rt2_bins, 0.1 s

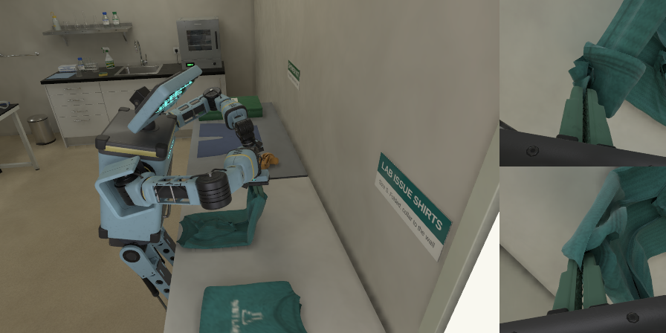R 483 -105 264, 21 11 -97, -94 31 -17, 4. L 487 111 273, 22 -13 -97, -93 -33 -17, 3. Base. Camera 369 -1208 1042, 6 86 -50, 100 -9 -3

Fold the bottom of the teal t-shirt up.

0 128 128 128 128 128 128 255 128 128 128 128 128 128 250 123 128 128
